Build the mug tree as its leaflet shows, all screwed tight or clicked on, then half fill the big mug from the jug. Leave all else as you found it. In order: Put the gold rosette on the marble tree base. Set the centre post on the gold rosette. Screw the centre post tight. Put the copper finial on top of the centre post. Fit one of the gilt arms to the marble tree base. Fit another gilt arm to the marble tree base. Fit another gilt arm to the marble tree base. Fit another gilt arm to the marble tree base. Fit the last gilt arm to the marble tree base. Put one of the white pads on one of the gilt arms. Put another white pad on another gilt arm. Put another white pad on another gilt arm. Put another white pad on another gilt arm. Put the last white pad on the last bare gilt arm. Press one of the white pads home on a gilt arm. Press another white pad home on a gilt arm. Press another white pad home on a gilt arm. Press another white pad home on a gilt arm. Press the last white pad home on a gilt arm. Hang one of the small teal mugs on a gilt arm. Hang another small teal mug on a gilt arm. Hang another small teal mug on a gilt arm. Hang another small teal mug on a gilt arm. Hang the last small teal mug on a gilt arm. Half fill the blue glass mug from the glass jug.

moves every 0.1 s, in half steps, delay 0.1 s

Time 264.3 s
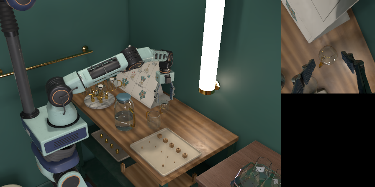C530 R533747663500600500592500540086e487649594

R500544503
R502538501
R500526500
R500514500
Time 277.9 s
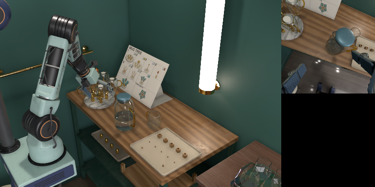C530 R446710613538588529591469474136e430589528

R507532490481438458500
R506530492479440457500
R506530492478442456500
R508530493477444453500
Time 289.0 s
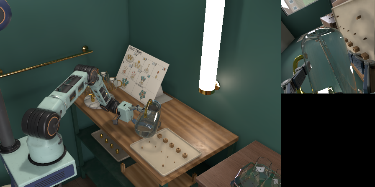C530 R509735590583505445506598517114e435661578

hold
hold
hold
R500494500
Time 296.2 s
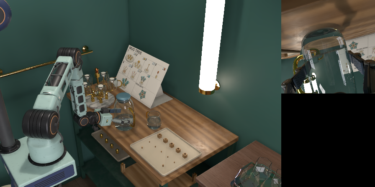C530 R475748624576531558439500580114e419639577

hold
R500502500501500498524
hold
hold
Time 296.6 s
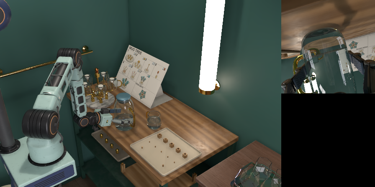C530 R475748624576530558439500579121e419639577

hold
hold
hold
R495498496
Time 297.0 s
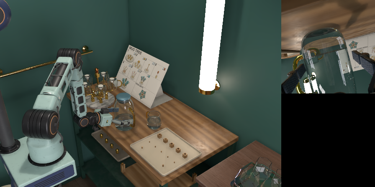C530 R475748624576530558439500579138e419639577

R487496490
R474490481
R463484470
R452480464
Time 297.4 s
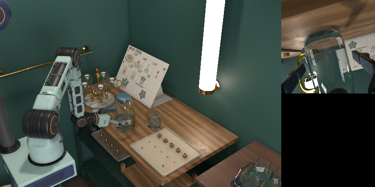C530 R471747621576530558439500579138e418638577

R449478462500500500500
R449474462
R453466463
R457460468
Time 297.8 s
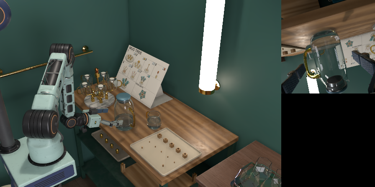C530 R459740611575531558439500579138e410631575

R463456473
R474460481
R485472486
R492486494
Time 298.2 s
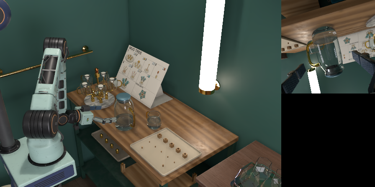C530 R453732606575531558439500579138e407623571

hold
R500498500
hold
hold
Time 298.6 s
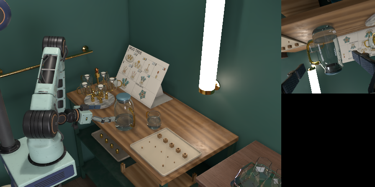C530 R452731606576531558439500579138e407623571

hold
hold
R502502501
hold
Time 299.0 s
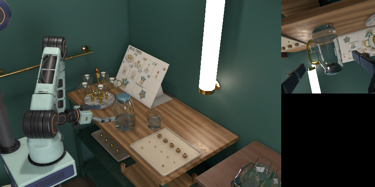C530 R452731606576530558439500579138e407623571

R500502500
hold
hold
hold
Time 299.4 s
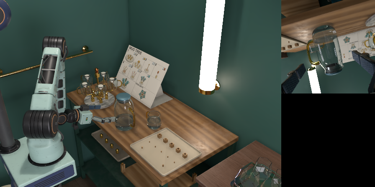C530 R452732606576530558439500579138e407623571

hold
hold
hold
hold
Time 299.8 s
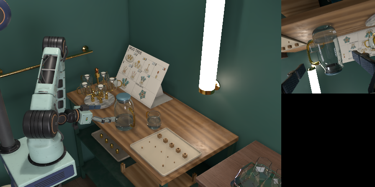C530 R452732606576530558439500579138e407623571

hold
hold
hold
hold
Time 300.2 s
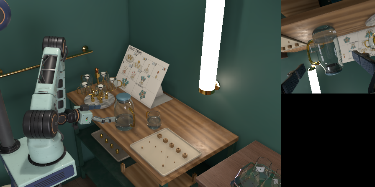C530 R452732606576530558439500579138e407623571

hold
hold
hold
hold
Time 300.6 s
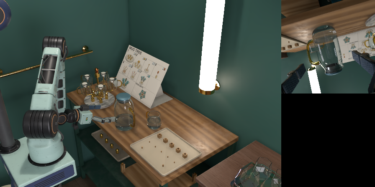C530 R452732606576530558439500579138e407623571

done
